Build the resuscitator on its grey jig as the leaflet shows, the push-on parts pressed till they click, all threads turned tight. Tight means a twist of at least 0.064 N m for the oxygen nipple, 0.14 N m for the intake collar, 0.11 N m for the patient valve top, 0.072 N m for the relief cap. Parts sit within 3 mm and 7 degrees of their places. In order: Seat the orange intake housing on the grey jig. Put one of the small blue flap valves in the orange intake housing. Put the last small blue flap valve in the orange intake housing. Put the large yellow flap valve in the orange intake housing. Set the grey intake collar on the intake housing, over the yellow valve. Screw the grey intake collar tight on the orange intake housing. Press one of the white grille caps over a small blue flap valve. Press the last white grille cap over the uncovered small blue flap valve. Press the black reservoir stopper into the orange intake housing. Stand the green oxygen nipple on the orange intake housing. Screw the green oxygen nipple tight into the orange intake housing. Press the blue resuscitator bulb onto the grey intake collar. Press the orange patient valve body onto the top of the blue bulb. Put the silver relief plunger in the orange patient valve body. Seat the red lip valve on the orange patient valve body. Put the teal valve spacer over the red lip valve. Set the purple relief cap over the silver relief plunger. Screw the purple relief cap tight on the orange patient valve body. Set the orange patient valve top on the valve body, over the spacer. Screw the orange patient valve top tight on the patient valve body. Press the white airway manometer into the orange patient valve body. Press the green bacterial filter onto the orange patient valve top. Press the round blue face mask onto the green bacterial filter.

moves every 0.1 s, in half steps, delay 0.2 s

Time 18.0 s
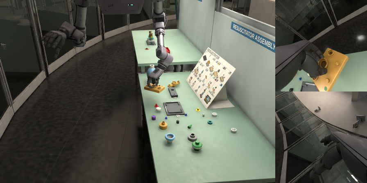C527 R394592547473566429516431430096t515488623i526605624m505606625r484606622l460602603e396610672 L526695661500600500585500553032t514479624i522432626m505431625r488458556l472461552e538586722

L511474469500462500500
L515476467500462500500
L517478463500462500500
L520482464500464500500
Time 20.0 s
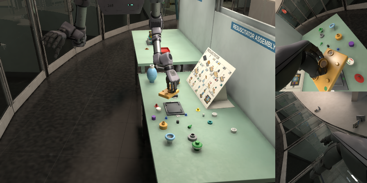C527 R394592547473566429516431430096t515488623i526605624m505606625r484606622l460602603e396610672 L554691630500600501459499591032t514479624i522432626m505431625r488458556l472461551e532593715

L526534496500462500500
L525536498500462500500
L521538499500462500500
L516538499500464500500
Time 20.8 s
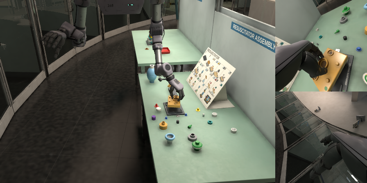C527 R394592547473565429516431430096t515488623i526605624m505606625r484606622l460602603e397610672 L563707629500600500417500555032t515479625i522431626m505431625r488457556l472460551e532603701

L502518499502486499500
L500516500500490500500
hold
L501502502t503467489m500514495
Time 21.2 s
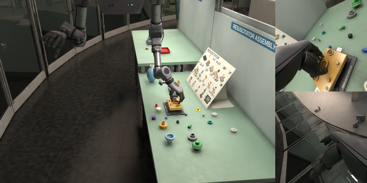C527 R394592547473566429516431430096t515488623i526605624m505606625r484606622l460602603e397610672 L564712629500600500410500544032t516479625i522431626m505431625r488457555l472460551e531606696

hold
hold
hold
hold
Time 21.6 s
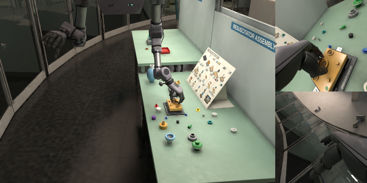C527 R394592547473566429516431430096t515488623i526605624m505606625r484606622l460602603e396610672 L564713629500600500410500543032t516479625i522431626m505431625r488457555l472460551e531607695

hold
L498504504500498500500
L497510507
L496510505t502467489
L498508501
L500506500
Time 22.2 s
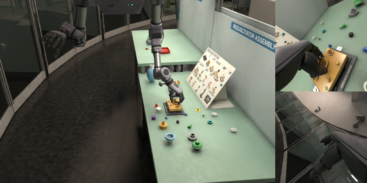C527 R394592547473566429516431430096t515488623i526605624m505606625r484606622l460602603e396610672 L564714629500600500409500542032t516479625i522431626m505431625r488457555l472460551e531607694

L500506500
L500504500
hold
hold
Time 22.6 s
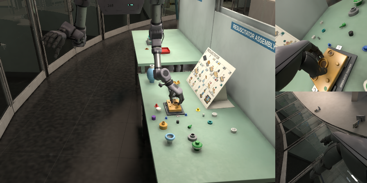C527 R394592547473566429516431430096t515488623i526605624m505606625r484606622l460602603e396610672 L563715630500600500409500542032t514479624i522431626m505431625r488457555l472460551e531607693

L500506500
L500512500
L498516501
L498520501
L498526501
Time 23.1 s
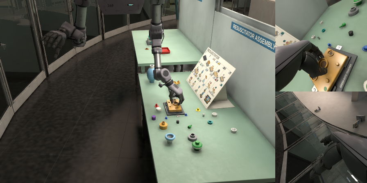C527 R394592547473566429516431430096t515488623i526605624m505606625r484606622l460602603e396610672 L564715629500600500409500542032t514479624i522432625m505432624r488457555l472460551e531607693

L497530502
L495534503
L495538503
L493500500500500500500
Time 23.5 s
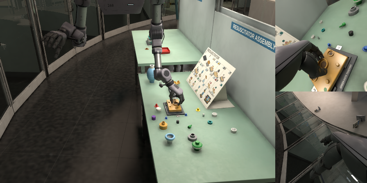C527 R395592547473566429516431430096t515488623i526605624m505606625r484606622l460602603e397609672 L564716629498600501409498542033t514481624i522433625m505433624r488457555l472460551e531608692

hold
hold
L501500494t503468490i498519494m500515494
R500500500
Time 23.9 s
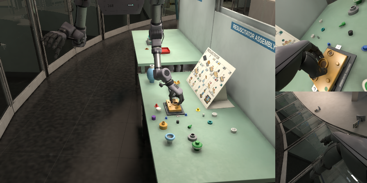C527 R394592548473566430516431429096t515488623i526605624m505606625r484606622l460602603e396610672 L563716630497600501409497542032t514479624i522432625m505432624r488457555l472460551e531608693

hold
hold
hold
hold
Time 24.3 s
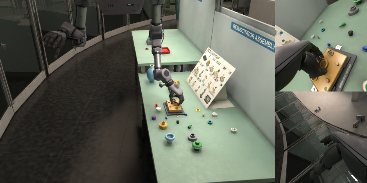C527 R394592547473566429516431430096t515488623i526605624m505606625r484606622l460602603e397610672 L563716629498600501409498542032t514479624i522432625m505432624r488457555l472460551e531608693

L498502501499502498500
L498504504497502495500
L498500504
L499498503
hold
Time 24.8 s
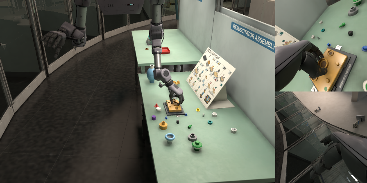C527 R394592547473566429516431430096t515488623i526605624m505606625r484606622l460602603e397610672 L563716629500600500409500542033t514479624i522432625m505432625r488457555l472460551e531608693

hold
hold
L500498500
hold
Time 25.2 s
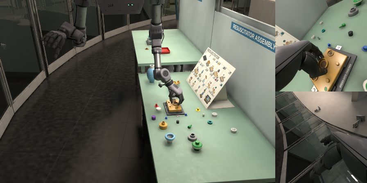C527 R394592547473566429516431430096t515488623i526605624m505606625r484606622l460602603e397610672 L563715629500600499409500542033t514479624i522432625m505432624r488457555l472460551e531607693

hold
hold
L497498499
hold
L499498498t502468490
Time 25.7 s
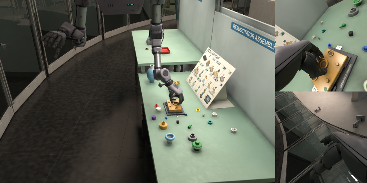C527 R394592547473566429516431430096t515488623i526605624m505606625r484606622l460602603e397610672 L564715629500600499409501542032t514479624i522432625m505432624r488457555l472460551e531607693

hold
hold
hold
L498494501
L498488501
